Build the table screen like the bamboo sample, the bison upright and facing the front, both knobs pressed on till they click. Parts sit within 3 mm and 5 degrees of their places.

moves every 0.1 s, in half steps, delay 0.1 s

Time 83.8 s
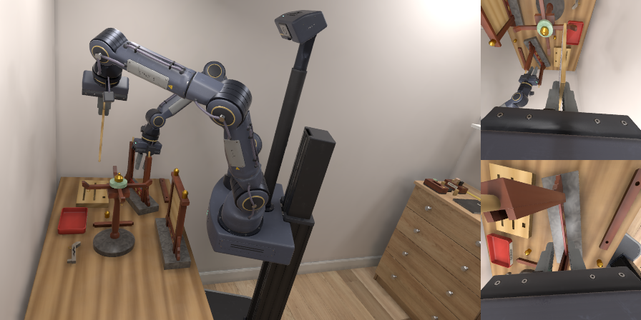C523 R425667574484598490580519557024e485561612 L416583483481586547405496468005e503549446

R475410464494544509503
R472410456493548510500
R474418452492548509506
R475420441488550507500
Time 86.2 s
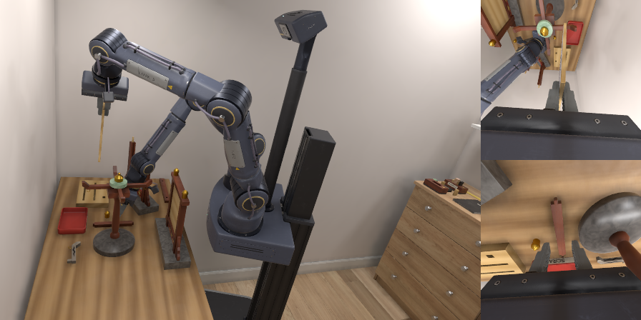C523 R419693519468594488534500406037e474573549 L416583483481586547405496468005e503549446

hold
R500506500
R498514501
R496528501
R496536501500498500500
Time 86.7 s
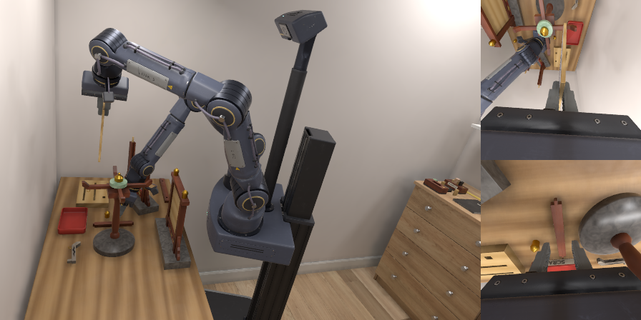C523 R418696519468594488534500406037e473575548 L416583483481586547405496468005e503549446

R496540501
R497534500
R498524501
R501514502
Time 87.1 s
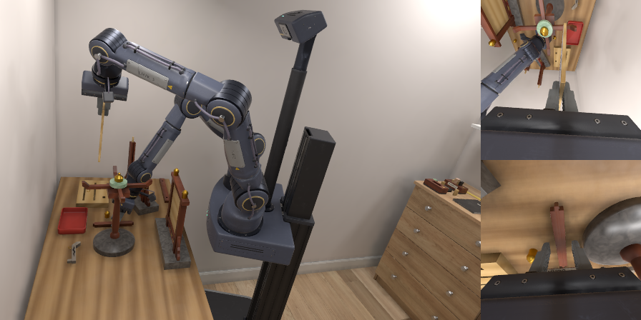C523 R417703518468594488535500406037e470580546 L415583483481586547405496468005e503549446

hold
hold
R501498502500500500463
hold
hold
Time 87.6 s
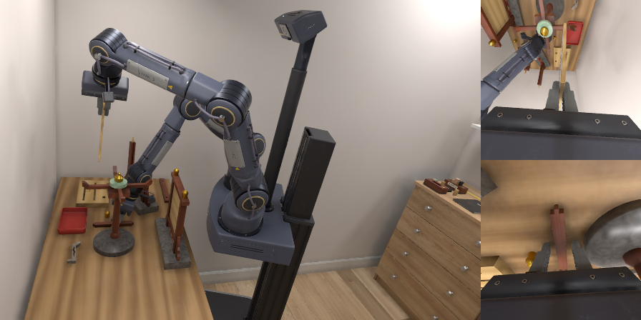C523 R417705518468594488535500406037e470581546 L416583483481586547405496468005e503549446

hold
hold
hold
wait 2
R501490502
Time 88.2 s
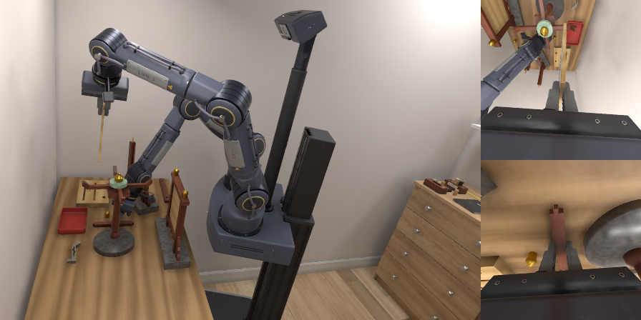C523 R417705518468594488535500406017e470581546 L416583483481586547405496468005e503549446

R504482502
R513470507500496500500
R528462517500492500500
R546460528500480500500
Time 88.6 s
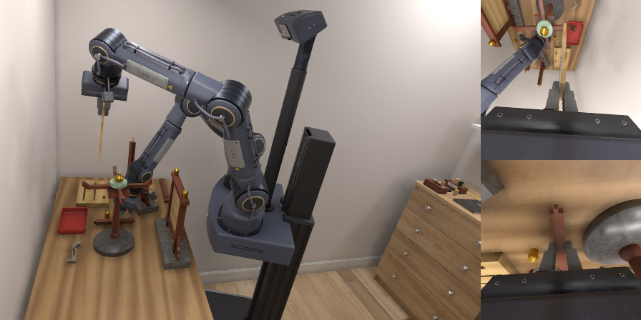C523 R420699520468594487537500407017e472576548 L415583483481586547405497468005e503549446

R565472536500472500500
R574492537500464500500
R571512534500464500500
R553526523500472500500
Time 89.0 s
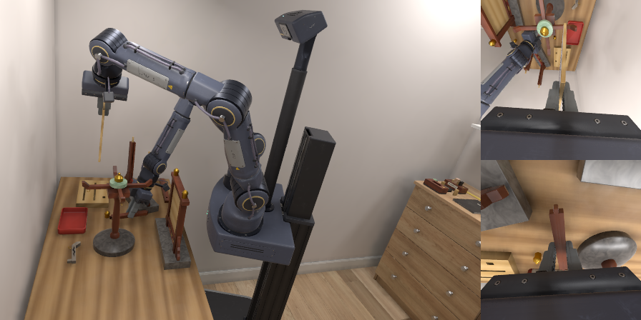C523 R432697526471594481555500417017e474570555 L416583483481586547405496468005e503549446

R534532514500482500500
R518530507
R508524504
R503514500
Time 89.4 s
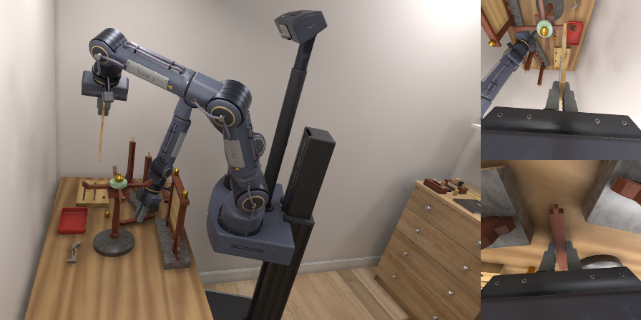C523 R438703529474594478564500423017e472572555 L415583483481586547405496468005e503549446

R501508502
hold
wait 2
R502498499500500500521
hold
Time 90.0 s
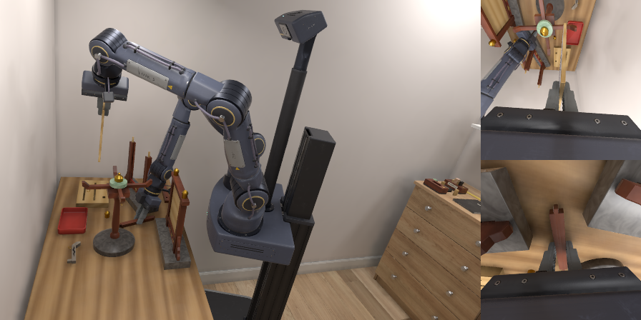C523 R438705529474594478564500423017e471574554 L416583483481586547405496468005e503549446

hold
hold
hold
hold
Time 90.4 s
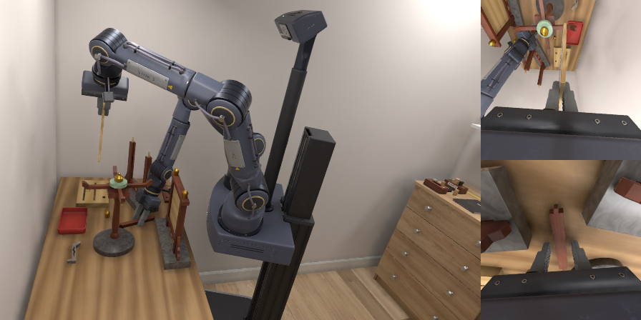C523 R438705528474594479564500423038e471574554 L416583483481586547405496468005e503549446

R502496503
R502490503
R504478505
R505468504
R505460504502500496500
